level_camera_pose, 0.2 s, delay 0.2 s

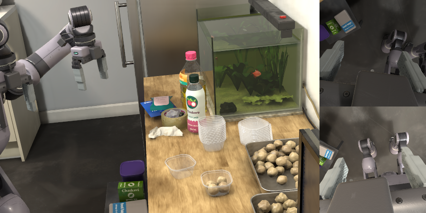R -411 463 1102, 0 100 0, -68 0 -74, 94. L -264 522 1458, 5 100 -2, -58 1 -82, 94. Camera 748, -4 40 92, 100 9 0
R397616526500600500432500426094 L434631615505600498442501418094

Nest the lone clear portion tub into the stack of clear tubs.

R397616525 L442645616512599499456504410094
